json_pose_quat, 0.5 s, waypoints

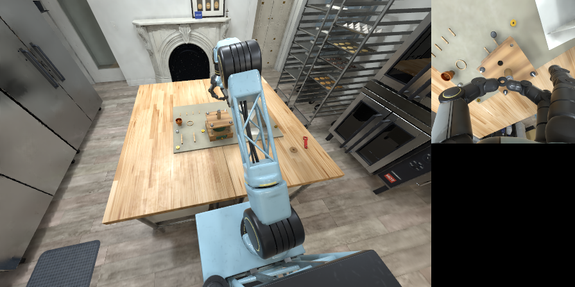R 885 -36 1203, 0 0 -100, -66 -75 0, 13, tips 0 -20 158, 30 100 174, 0 16 160, -30 101 174. Base. Camera 14 187 1792, 62 -14 -77, -22 -98 0
{"arm": {"position": [0.885, -0.036, 1.203], "rotation": [0.000, -0.935, 0.354, 0.000], "gripper": 0.013, "thumb": [0.000, -0.020, 0.158], "index": [0.030, 0.100, 0.174], "middle": [0.000, 0.016, 0.160], "ring": [-0.030, 0.101, 0.174]}, "base": [0.000, 0.000, 0.000]}

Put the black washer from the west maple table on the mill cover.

{"arm": {"position": [0.913, -0.097, 1.128], "rotation": [0.001, -0.925, 0.380, 0.000], "gripper": 0.000, "thumb": [0.000, -0.017, 0.156], "middle": [0.000, 0.011, 0.158], "ring": [-0.030, 0.100, 0.174]}}
